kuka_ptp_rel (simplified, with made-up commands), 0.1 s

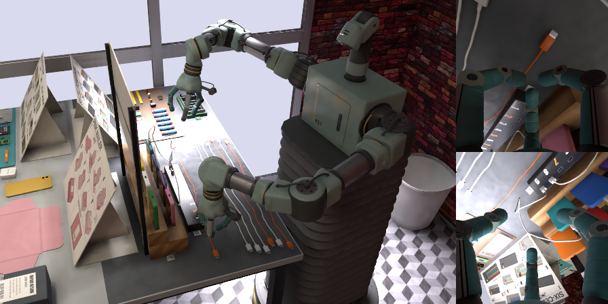R joints 113 73 -99 118 125 -104 71, 448 -377 242, 26 3 -96, 96 11 26, 72, tips 0 -44 146, 38 22 147, -38 22 147. L joints 82 14 -90 79 -130 105 83, 545 39 64, -1 1 -100, 63 78 0, 17, tips 0 17 132, 14 -8 132, -14 -8 132. Torso joints 373. Base. Camera 1034 943 1116, -41 -70 -59, -87 49 3

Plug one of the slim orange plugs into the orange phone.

R: PTP_REL {A1 1.51, A2 -0.48, A3 0.29, A4 -1.85, A5 3.25, A6 -2.86, A7 -1.34}
R: GRIP(72.4)
L: PTP_REL {A1 -0.10, A2 -0.01, A3 -0.02, A4 -0.06, A5 -0.03, A6 -0.09, A7 -0.01}
L: GRIP(17.6)
